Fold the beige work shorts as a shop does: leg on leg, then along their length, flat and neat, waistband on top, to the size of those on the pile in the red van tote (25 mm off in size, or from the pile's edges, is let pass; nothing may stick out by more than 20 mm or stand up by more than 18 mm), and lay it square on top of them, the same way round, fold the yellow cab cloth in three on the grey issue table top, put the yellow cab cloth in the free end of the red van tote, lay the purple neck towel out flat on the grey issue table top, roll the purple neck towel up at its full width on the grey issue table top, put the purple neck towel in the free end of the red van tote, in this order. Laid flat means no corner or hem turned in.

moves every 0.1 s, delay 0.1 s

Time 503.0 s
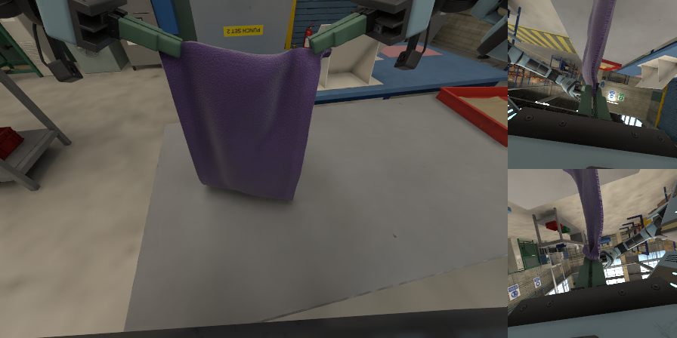C548 R522516334408537490511500401003e615518280 L472516332592537510489500599005e376513267 E497548

R498478511 L499477512501499498500
R498482509500500501500 L500483510
R499490506 L500490505
R500496502 L500496501
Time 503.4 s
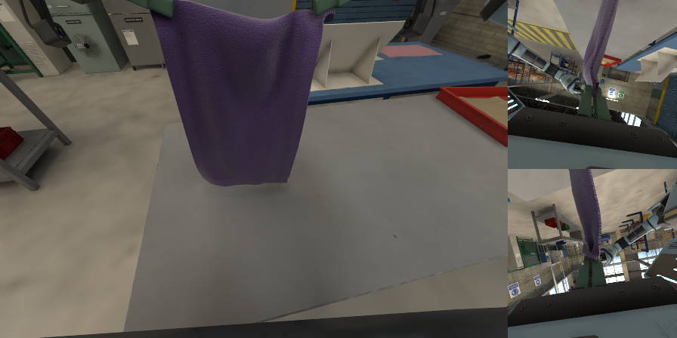C548 R522506339407535489512500401003e609514283 L471506337593535511489500599005e381509269 E497548

hold
hold
hold
hold
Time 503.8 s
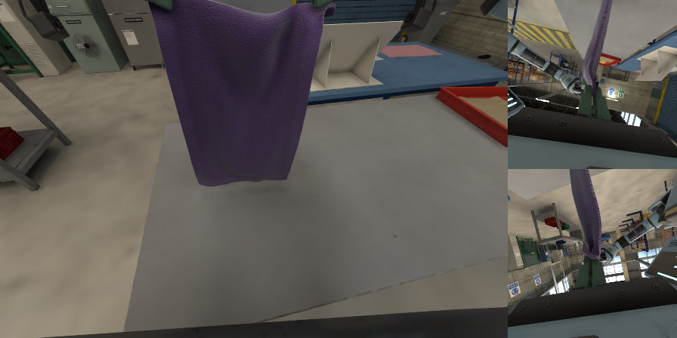C548 R522505340407535489512500401003e609513283 L471505337593535511488500599005e381508269 E497548

hold
hold
B500497501
B500491504
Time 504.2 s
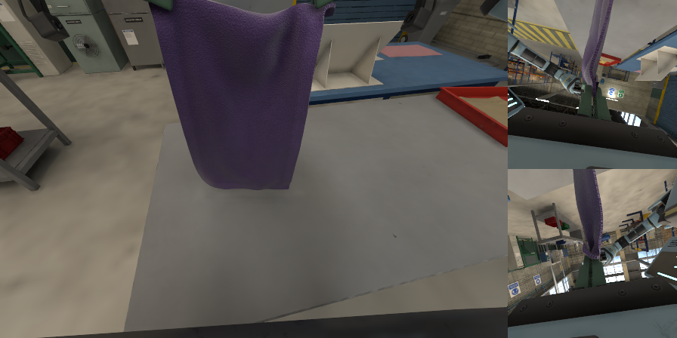C548 R522505340407535489512500401003e609513283 L471505337593535511488500599005e381508269 E497548

B501485507
B501479509
B502473511
B502469514
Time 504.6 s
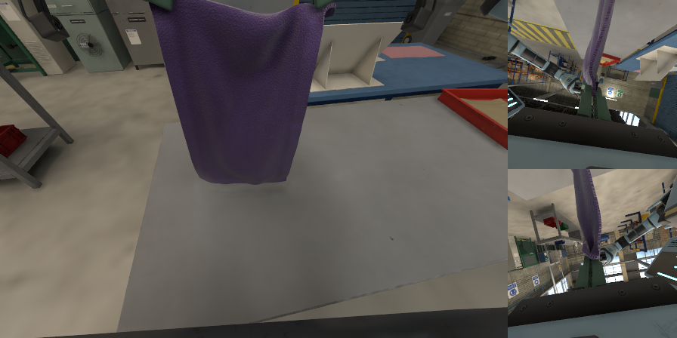C548 R522505340407535489512500401003e609513283 L471505337593535511488500599005e381508269 E497548

B502467515
B502465515
R500500500 B502465515
B502467515
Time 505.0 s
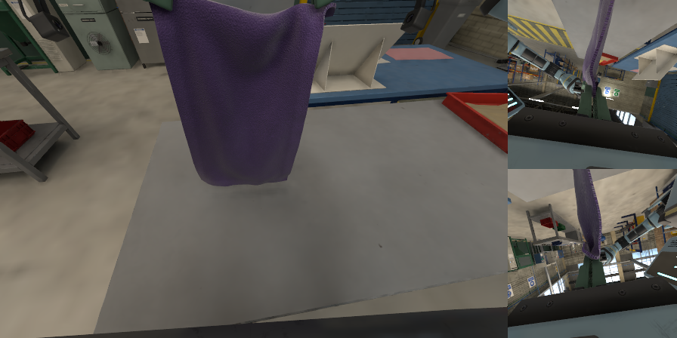C548 R522505340407535489512500401003e609513283 L471505337593535511489500599005e381508269 E497548

B502469514
B501473512
B501478510
L499500500 B501484507
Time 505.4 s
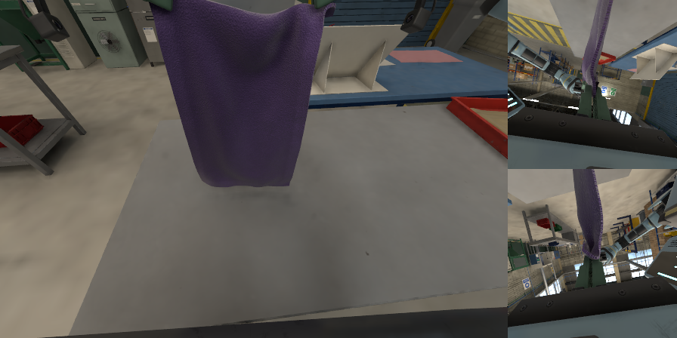C548 R522505340407534489512500401003e609513283 L471505337593535511489500599005e381508269 E497548

B501490504
B502496502
B511498501
B526496501
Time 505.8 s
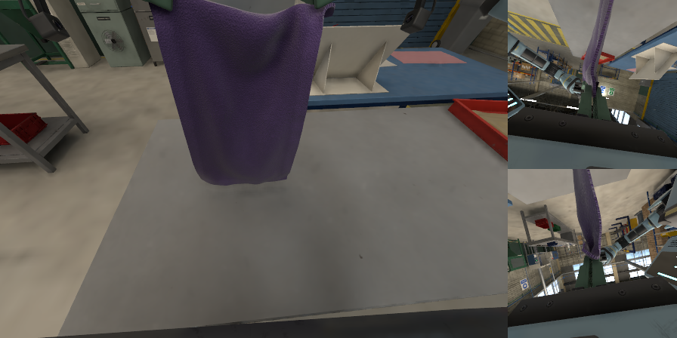C548 R522505340407534489512500401003e609513283 L471505337593535511489500599005e381509269 E497548

R500502504500500500500 B540494502
B547493503
B544493502
B532495502
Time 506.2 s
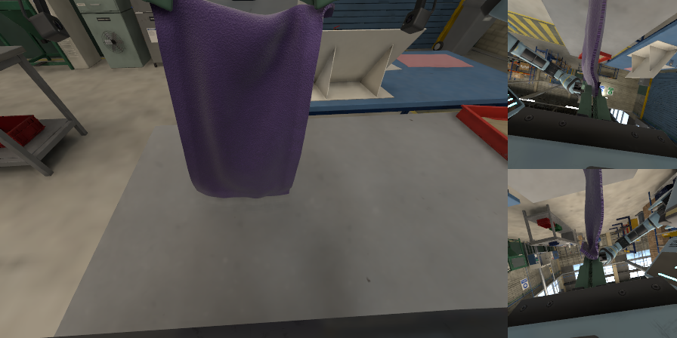C548 R522506340407535489511500401003e609513283 L471505337593535511489500599005e381508269 E497548

B515498501
hold
hold
hold
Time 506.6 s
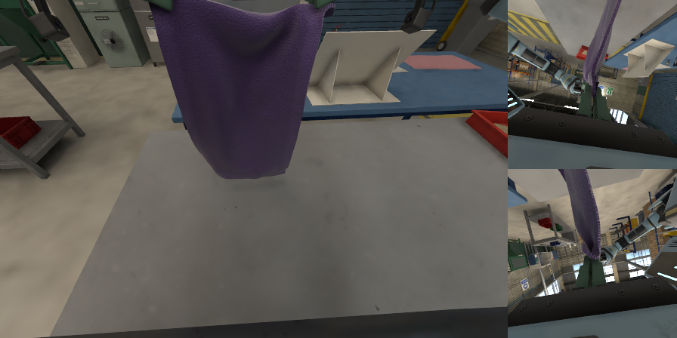C548 R522506340407535489512500401003e609513283 L471505337593535510489500599005e381508269 E497548

hold
hold
hold
hold
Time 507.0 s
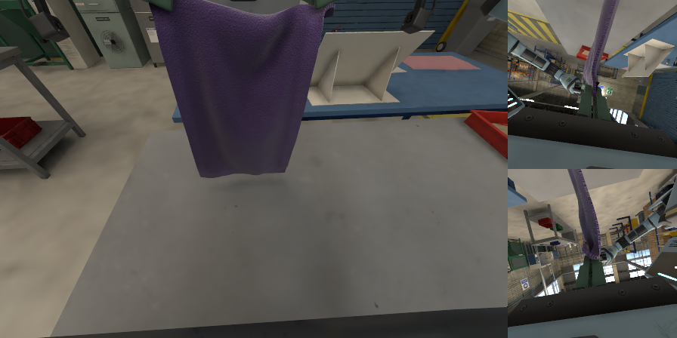C548 R522505340407535489511500401003e609513283 L471505337593535511489500599005e381508269 E497548

hold
hold
hold
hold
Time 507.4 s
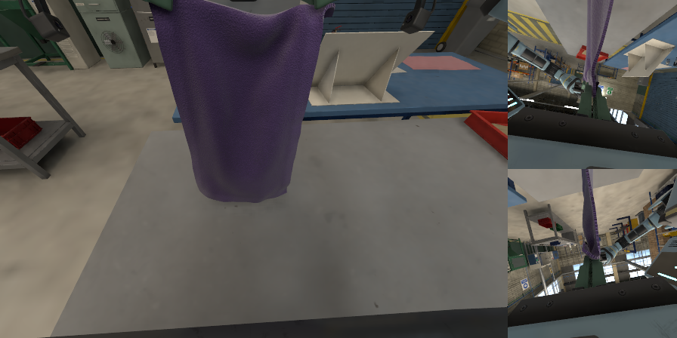C548 R522505340407535489511500401003e609513283 L471505337593535511489500599005e381509269 E497548

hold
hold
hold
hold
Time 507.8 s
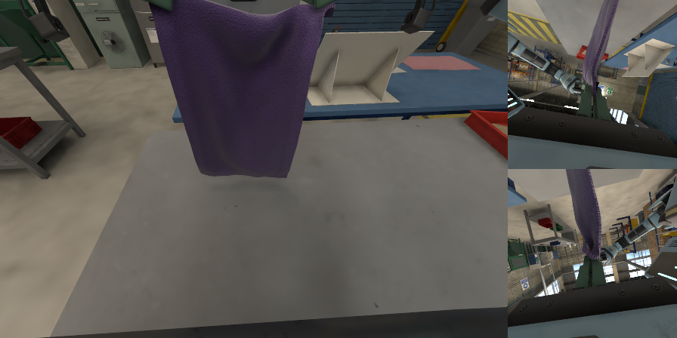C548 R522505340407535489511500401003e609513283 L471505337593535511489500599005e381508269 E497548

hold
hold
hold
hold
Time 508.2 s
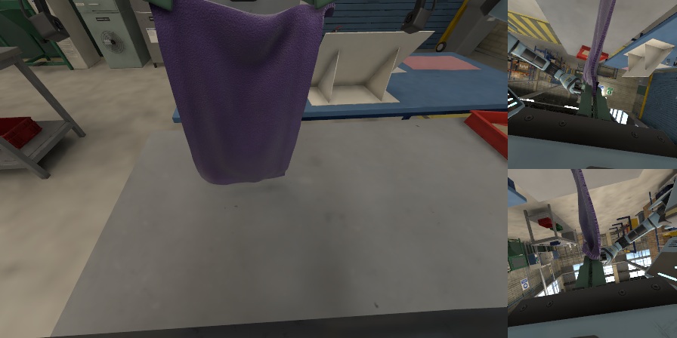C548 R522505340407535489511500401003e609513283 L471505337593535511489500599005e381508269 E497548

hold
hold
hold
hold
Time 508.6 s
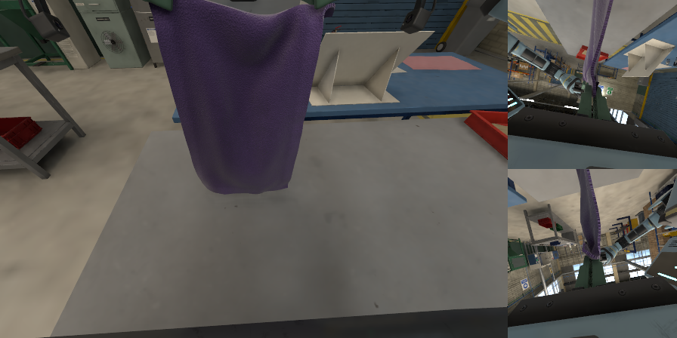C548 R522505340407535489511500401003e609513283 L471505337593535511489500599005e381508269 E497548

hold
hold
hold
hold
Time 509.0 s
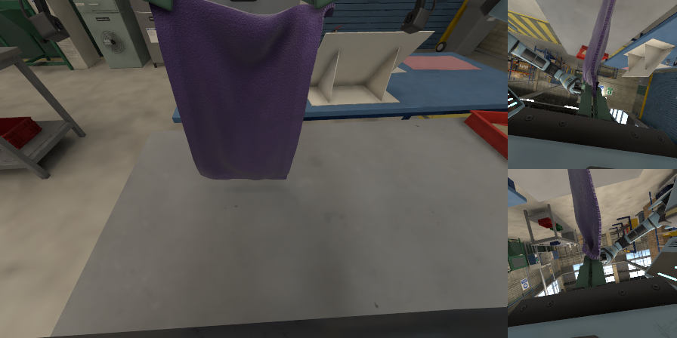C548 R522505340407535489511500401003e609513283 L471505337593535511489500599005e381509269 E497548

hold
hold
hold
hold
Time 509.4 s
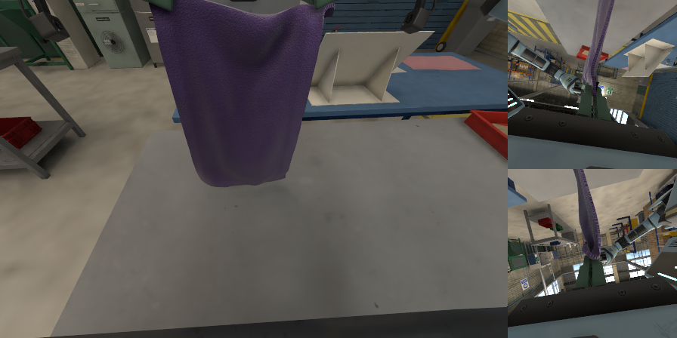C548 R522505340407535489511500401003e609513283 L471505337593535511489500599005e381509269 E497548

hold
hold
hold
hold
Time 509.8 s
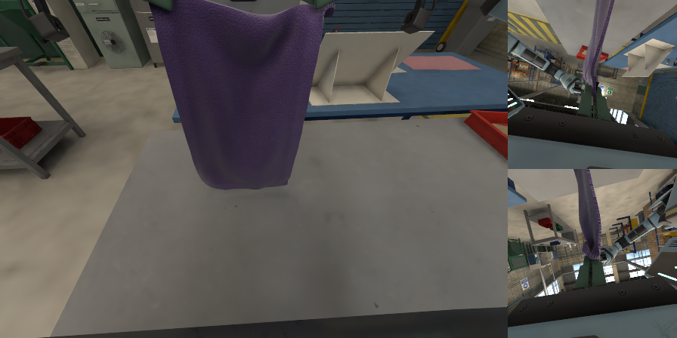C548 R522505340407535489511500401003e609513283 L471505337593535511489500599005e381509269 E497548

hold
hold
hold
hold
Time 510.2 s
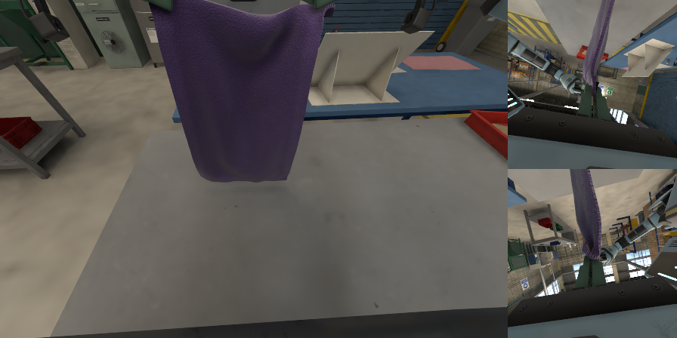C548 R522505340407535489511500401003e609513283 L471505337593535511489500599005e381509269 E497548

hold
R500500501 L500500501
R499498504500502500500 L499498506500499500500
R499496509500504500500 L497496512500498500500
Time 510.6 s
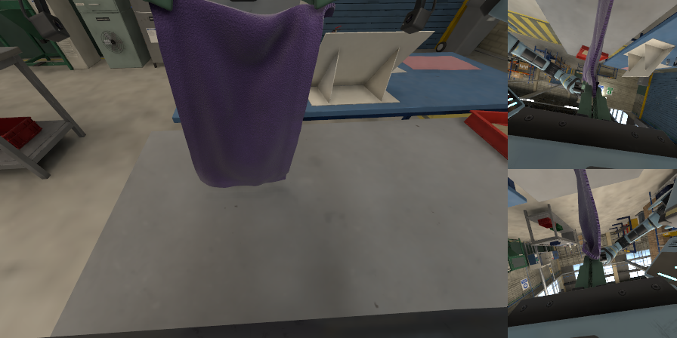C548 R522505340407535489511500401003e609513283 L471505337593535511489500599005e381509270 E497548

R499495512500506501500 L497495516500497499500
R498496514500507501500 L497496518500496499500
R498496516500507501500 L497496520500496499500
R498496518500508501500 L496496522501496499500
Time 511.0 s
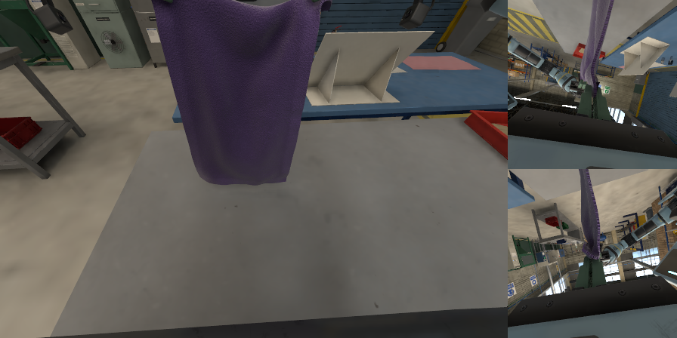C548 R521504345406534497503500400003e608513283 L470504343593534514485500599005e384508272 E497548

R498498521500509501500 L496498524501496499500
R498499522500509501500 L497499525500495499500
R498500524500509500500 L497500528500494499500
R498500527501510500500 L498501531501494500500e517498511
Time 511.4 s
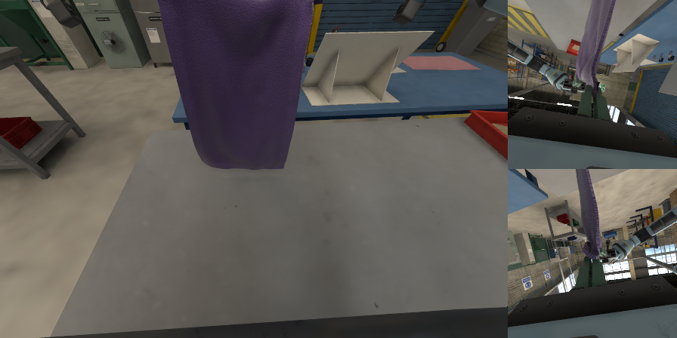C548 R520502353406533508492500400003e606512285 L468503353592533519479500598005e389509276 E497548

R498502532501509501500 L498505532501493500500
R498507535500508500500 L499509531500493500500
R499512529500507500500e486501509 L499516521500494500500
R499516519500506500500 L500521508500496500500
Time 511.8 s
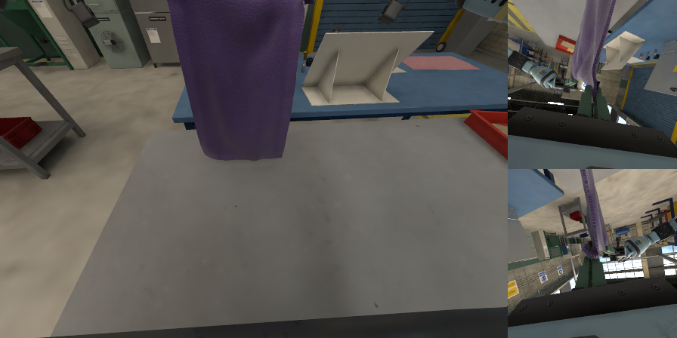C548 R520504366407532520479500402003e599512289 L467505367590533528471500596005e396509282 E497548

R501526502500504500500 L499530493
R501537488 L500538484500499501500
R502540480500500499500 L501540479
R501538477 L501537476499500501500e477509486
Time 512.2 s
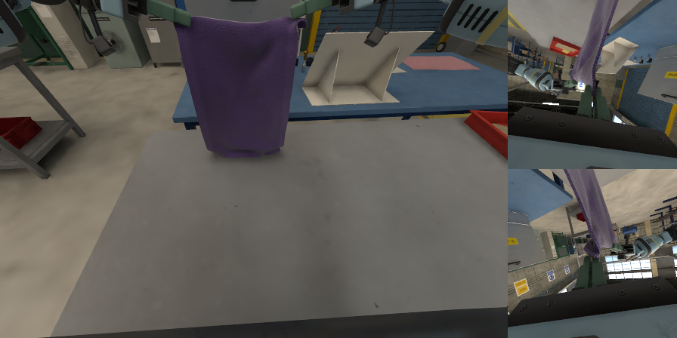C548 R520515369409533525473500404003e603516288 L468517366589533531467500594005e390514280 E497548

R501536474 L500534474
R501535472 L501533472
R502534470499499499500e522511485 L501534469500501501500
R502533468e521507483 L501532468
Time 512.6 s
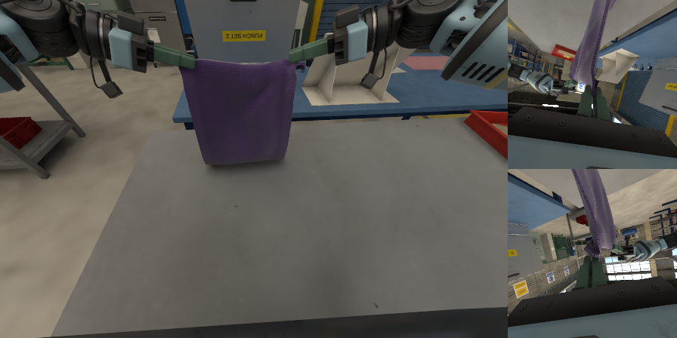C548 R520531358409534525473500404003e614522282 L468533355589534531467500594005e379519273 E497548

R502533466 L501531467
R502532465 L501531466499501500500
R502531465500499499500 L501531466499501501500
R502532465 L501531467e487508484
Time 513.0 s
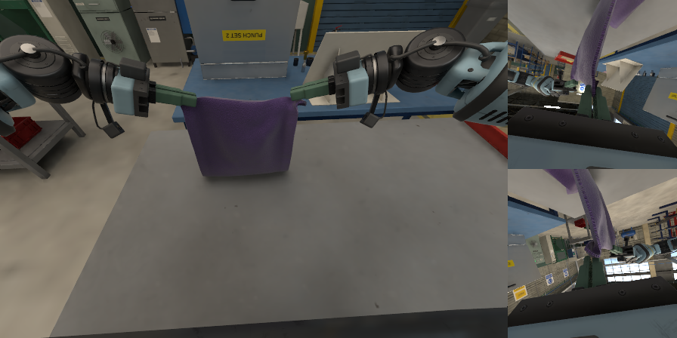C548 R520545344409535525474500403003e623526274 L469546341589535530468500595005e371524265 E497548

R502531466 L501531467e488507484
R502531467499499499500 L501531468e489509485
R502531469 L501531469499501501500
R501530470 L501531471
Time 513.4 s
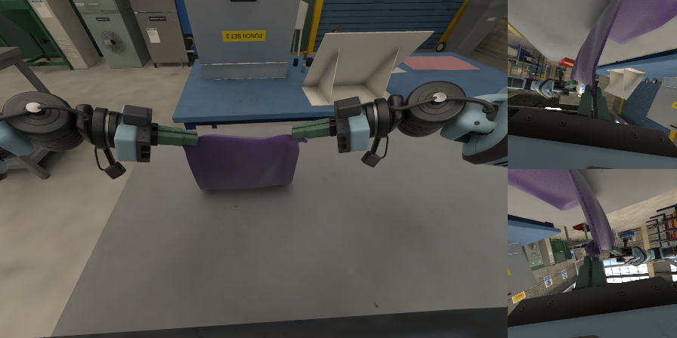C548 R521559329410536523475500403003e630531268 L469560327588536530468500595005e365528259 E497548

R502530471 L501530472
R502530472 L501528472
R501528472500499499500 L501528473500500501500
R501527473 L501527474
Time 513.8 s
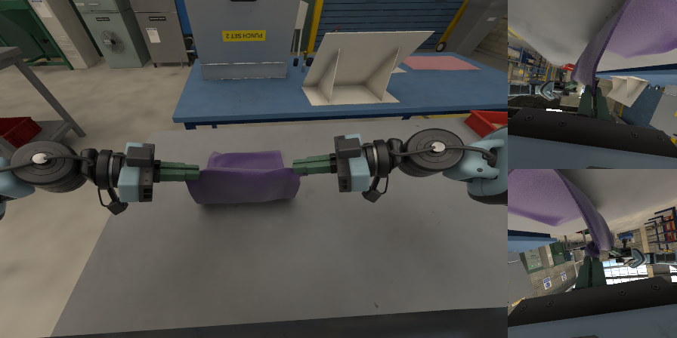C548 R521572317410536523475500403003e634536262 L469572314588537529469500595005e362533254 E497548

R502526475499500499500 L501526475499501501500
R502525476 L500525476
R501524477 L500524477
R501523478500500499500 L501522479500500501500
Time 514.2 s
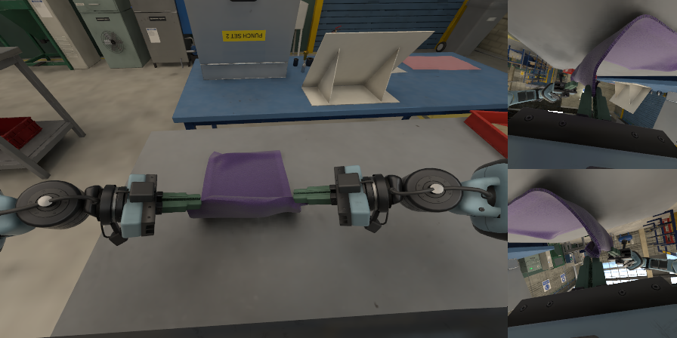C548 R522583306410538522476500403003e636539258 L470584304588538528469500595005e360537250 E497548

R502521480 L501520480
R502519481 L501519481
R501517482 L500518483
R501516485499500499500 L500516485
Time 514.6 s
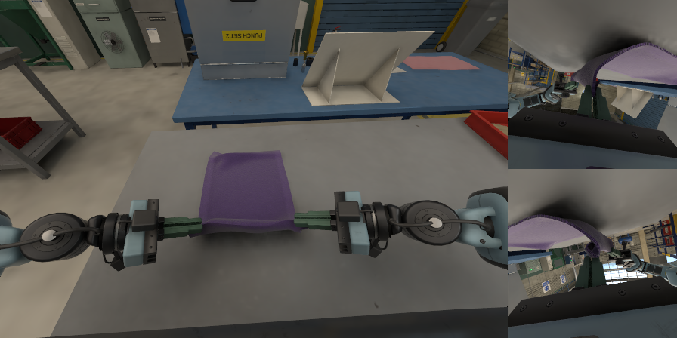C548 R522593297411539522476500403003e637542256 L470593295588539528469500595005e359541248 E497548

R501514487 L500514487
R501512489 L500512489
R501507493 L500507493
hold
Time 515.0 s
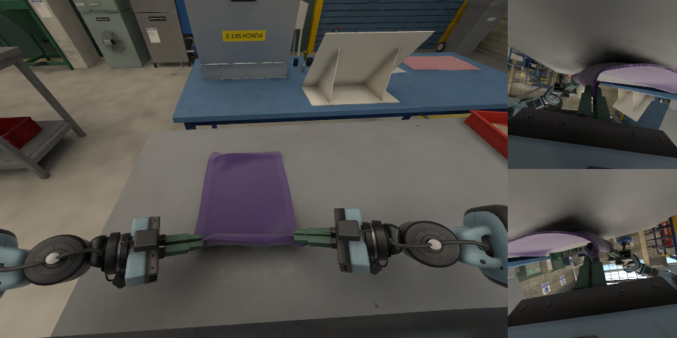C548 R522599291411540522476500403003e637544256 L470599289588539528469500595005e358545246 E497548

R500500500
hold
hold
hold
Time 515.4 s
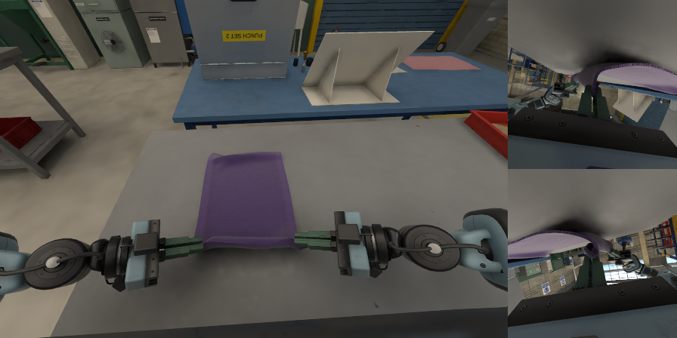C548 R522600290411540522476500403003e637544256 L470600289588539528469500595005e358545246 E497548

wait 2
R500501500486506503500 L500500500486494496500
R500501500472512506500 L500500500473487492500
R501500500467515507500 L500500500467485490500
R501500501467515508500 L500500500467485489500
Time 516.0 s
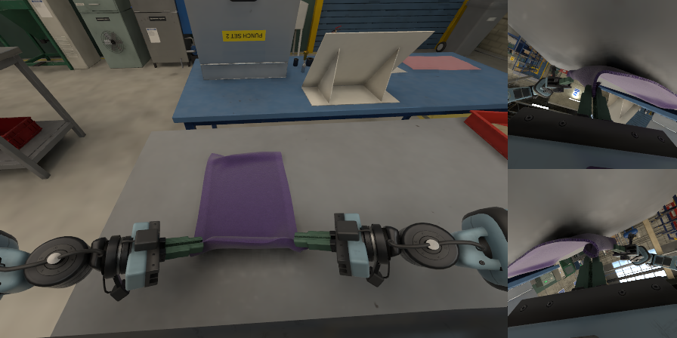C548 R522600290411540522466473410003e637544256 L470600289587540528460526588005e358544247 E497548

R500500500466515508500 L500500500467485489500
R500500500466515507500 L500500500467485490500
R500500500467515507500 L500499500467485490500
R500500500467515507500 L500500500467485490500
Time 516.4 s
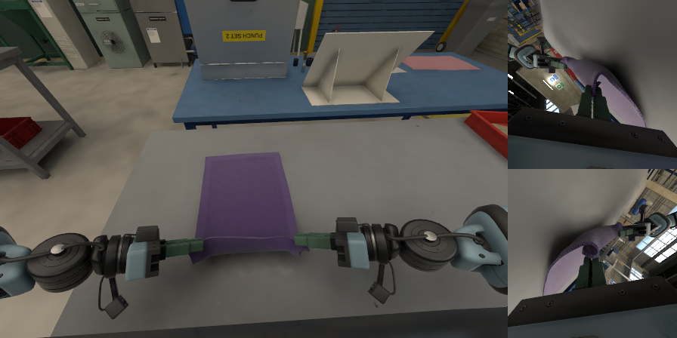C548 R522600290411540522455431443003e637544256 L470600289587540528452569554005e358544247 E497548

R500500500466515508500 L500500500467485490500
R500500500466514508500 L500499500468485490500
R500500500467514507500 L500499500468485489500
R500500500467515507500 L500500500467485489500
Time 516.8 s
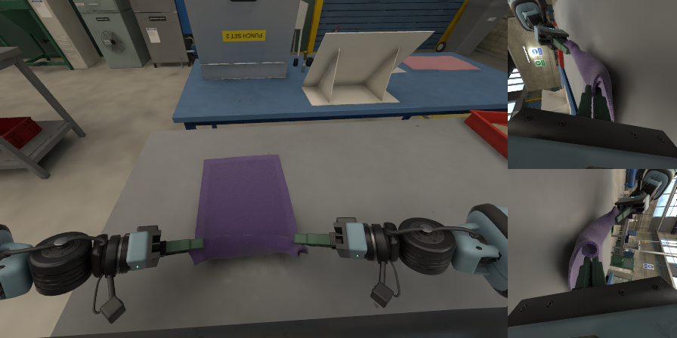C548 R522600290411539522459409494003e637545255 L470600289587540528458591503005e359544247 E497548

R500500500466515507500 L500500500467485490500
R500500500466515507500 L500500500468485490500
R500500500467515507500 L500500501468485490500
R500500500467515508500 L500500501467485489500
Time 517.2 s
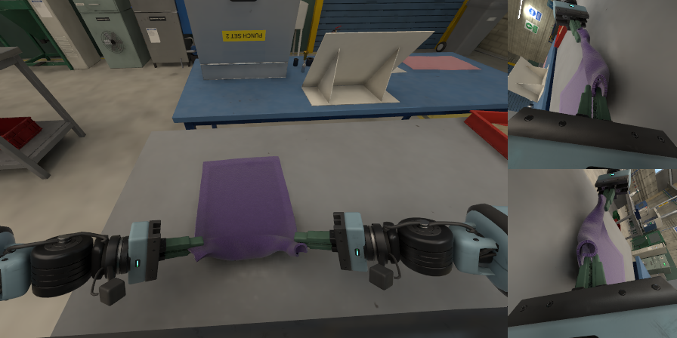C548 R522600290411540522474416547003e637544256 L470600289587540528477585452005e358544247 E497548

R500500500467515508500 L500500500467485489500
R501501500467514507500 L500500500467485490500
R500500499467514507500 L500499500467485490500
R500500500469514507500 L500499500470486490500
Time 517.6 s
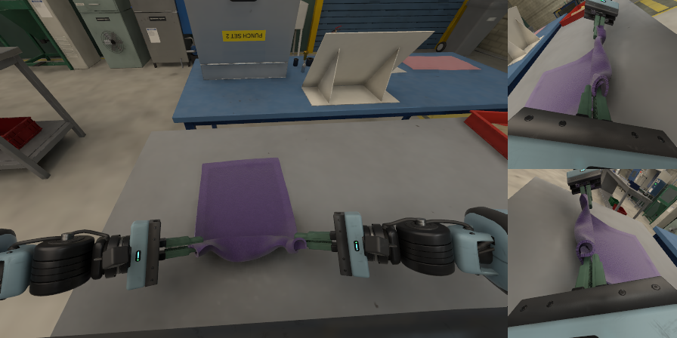C548 R523600291411540522497447585003e637544256 L470600289587540528504552415005e358544247 E497548

R500500500480509505500 L500500500481491494500
hold
R500500500499500500500
hold
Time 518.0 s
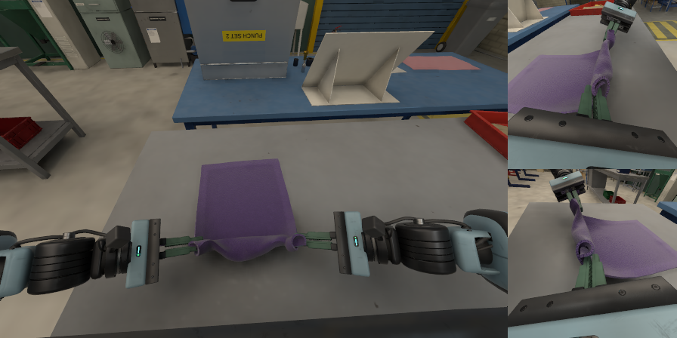C548 R522600290411539522510469595003e637545255 L470600289587540528516531406005e358544247 E497548

hold
R502500500 L498500500
R503500500 L496500500
R504500500 L496500500
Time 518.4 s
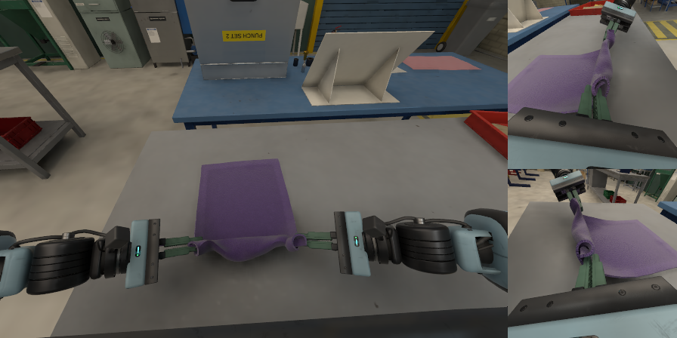C548 R523600290411539522510469595003e637544255 L470600289587540528516531406005e358544247 E497548

R504500500 L496500500
R504500501 L496500500
R504500500 L496500500
L497500500
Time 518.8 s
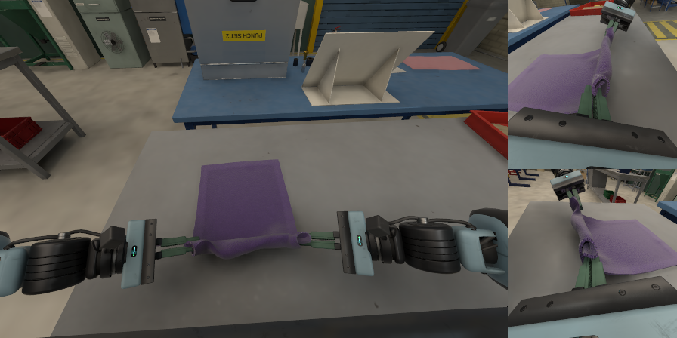C548 R524600291411539522509469595003e638543255 L468600289587540528516531406005e358542246 E497548

hold
hold
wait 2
R501501500493504501500 L499501500493496498500
R501501500485507503500 L499501500485493495500
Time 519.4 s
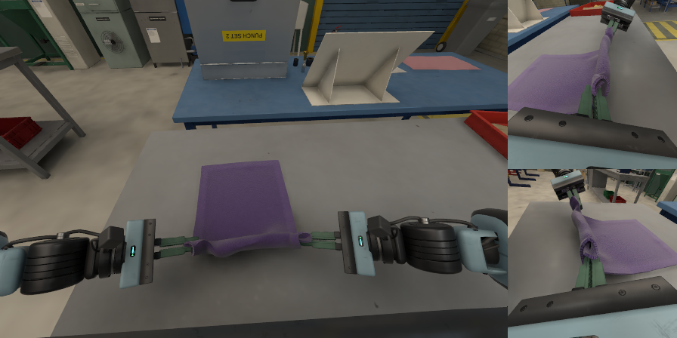C548 R525600290411539522509469595003e638542254 L468600289587540528516531406005e358542246 E497548

R501500500482508504500 L499501500482492495500
R501500500482508504500 L499500501483492495500
R500500500482508504500 L499500500483492495500
R500500500482508504500 L499501500482492495500
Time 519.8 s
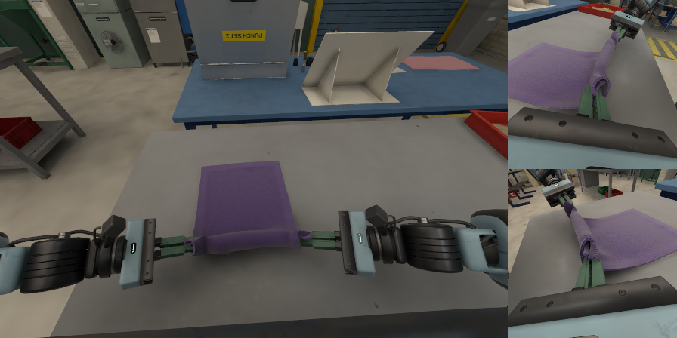C548 R525600290411539522521493598003e638542254 L468600289588539528527508404005e358542246 E497548

R500500500482508504500 L500500500482492494500
R500500500482508504500 L500500501482492494500
R500500500482508504500 L499500501482492495500
R500500500482508504500 L500500500483492495500
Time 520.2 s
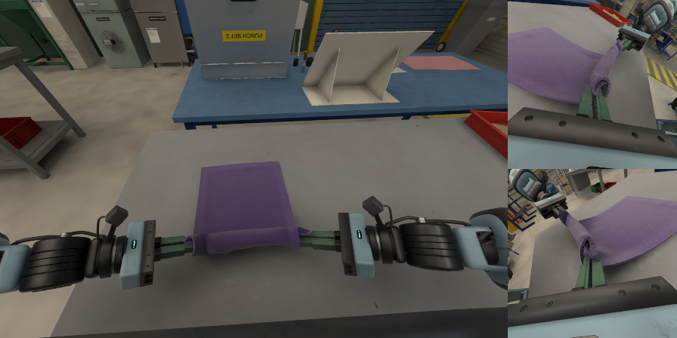C548 R525600291411539522531519593003e638542255 L468600289588539528537481409005e358541246 E497548

R500500500483508504500 L500501500483491495500
R500500499483508503500 L500501500482491495500
R500500499482507504500 L500500500482492494500
R500500500482508504500 L500500500482492494500
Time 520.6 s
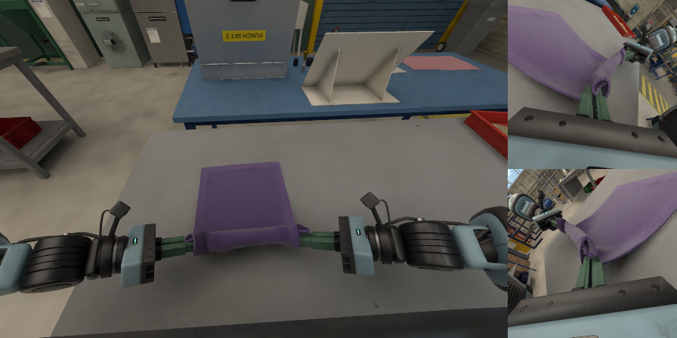C548 R524600290411540522540544581003e638542255 L468600289587540528545456422005e358542246 E497548

R500500500482508504500 L500500500483492495500
R500500499482508504500 L500500500483492495500
R499500500482508504500 L500500500483492494500e502496504
R499500500482508504500 L500500500483492494500
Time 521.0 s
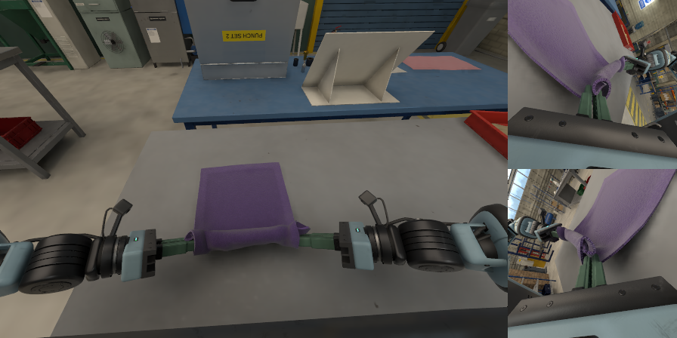C548 R524600290411539522544566561003e637542255 L468600289587540528548435442005e358541247 E497548

R500500500483508504500 L500500500483492495500e500501499
R500500500483507504500 L501500500483492495500
R499500499482507503500 L501500500483492494500
R499500500484507503500 L500500500484493494500e502499501
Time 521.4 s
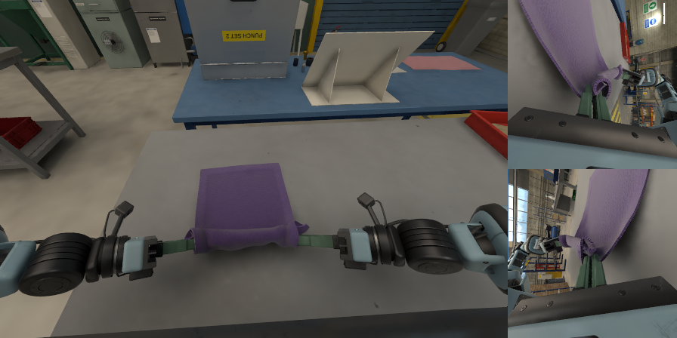C548 R524600290411539522545581537003e637541256 L469600289587540528548419466005e359541247 E497548

R500500500490505502500 L500500500490496497500
R501500500496502501500
hold
hold
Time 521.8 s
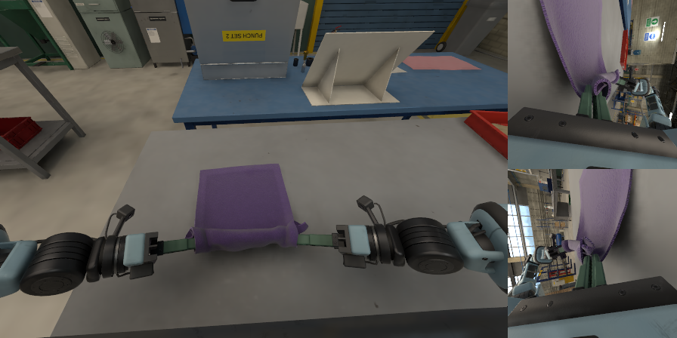C548 R524600290411540522544587521003e637541256 L469600289587540528545413482005e359541248 E497548

hold
R500500500
hold
R500500500496502501500 L500500500495498499500
R500500500489505502500 L500500500488495496500
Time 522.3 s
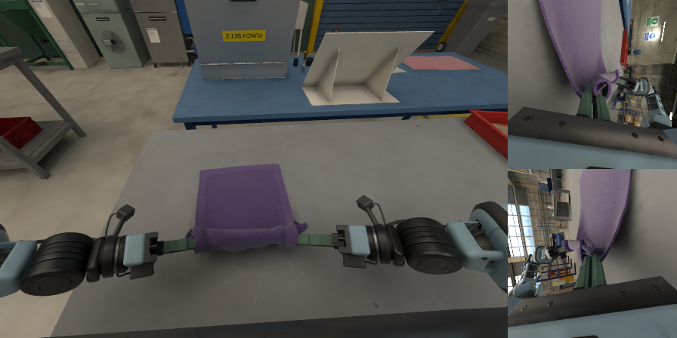C548 R524600291411540522544588520003e637541257 L469600289587540528545413482005e359541248 E497548

R500500500484507504500 L500500500484493494500e500501499
R500500500482508504500 L500500500483492494500
R500500500482508504500 L499500500482491495500
R500499499482508504500e501504496 L500499500482492495500
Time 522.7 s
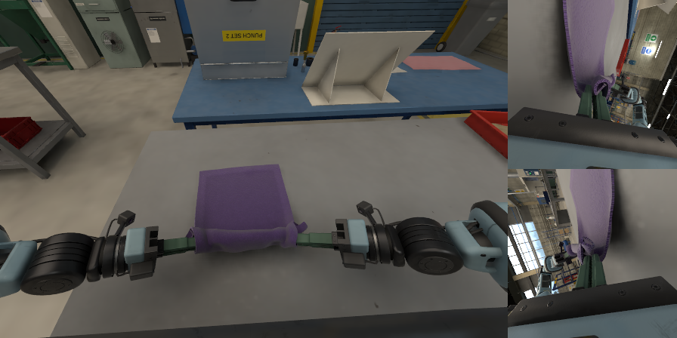C548 R523600290411540522539592495003e636540257 L469600289588539528539408508005e359541248 E497548

R500500500482508504500 L501500500482492494500
R500500500482508504500 L501500500483492494500
R499499500482508504500 L500500500483492494500
R499500500482508504500 L500500500482492494500
